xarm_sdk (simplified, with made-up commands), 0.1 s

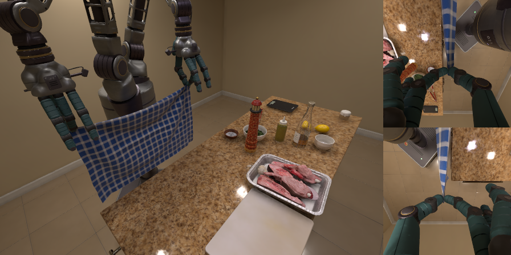R -10 -577 1343, 0 0 -100, 71 -70 0, 0, tips 0 -26 230, 37 124 232, 0 2 232, -37 124 232. L 411 -141 1345, 0 1 -100, -71 70 0, 0, tips 0 18 232, 37 -124 232, 0 -9 235, -37 -124 232. Camera 466 -1155 1679, -4 84 -53, 100 1 -6
right.set_servo_cartesian([-10.4, -577.3, 1342.9, 179.9, 0.0, 45.4])
right.set_gripper_position(0)
right.move_thumb(0.0, -25.9, 230.2)
right.move_index(36.8, 124.1, 232.2)
right.move_middle(0.0, 2.2, 232.0)
right.move_ring(-36.8, 123.7, 232.2)
left.set_servo_cartesian([411.3, -141.3, 1344.9, 180.0, 0.4, -134.4])
left.set_gripper_position(0)
left.move_thumb(0.0, 17.8, 231.7)
left.move_index(36.8, -123.9, 232.0)
left.move_middle(0.0, -8.9, 235.1)
left.move_ring(-36.8, -124.4, 232.4)

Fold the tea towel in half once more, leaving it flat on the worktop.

right.set_servo_cartesian([-10.3, -577.3, 1343.0, 179.9, 0.0, 45.4])
right.move_thumb(0.0, -12.4, 225.4)
right.move_index(36.9, 124.9, 232.2)
right.move_middle(0.0, -18.0, 221.6)
left.set_servo_cartesian([411.3, -141.2, 1345.0, 180.0, 0.4, -134.4])
left.move_thumb(0.0, -0.4, 223.9)
left.move_index(36.9, -124.3, 232.0)
left.move_middle(0.0, 17.9, 221.3)
left.move_ring(-36.9, -124.0, 232.5)
